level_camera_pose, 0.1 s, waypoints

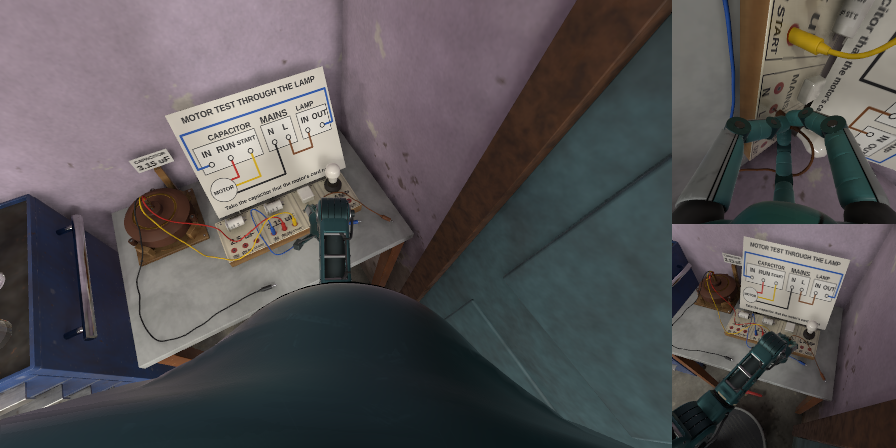R -41 754 469, -17 63 76, -4 -77 63, 0, tips 0 -1 146, 10 6 150, -10 6 150. Camera 818, 0 87 49, 100 0 0
R490688367483563576496423563000t500500500i500500500m500500500

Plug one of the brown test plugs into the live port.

R490691367483563576496423564008t500508494i478487483m523487483
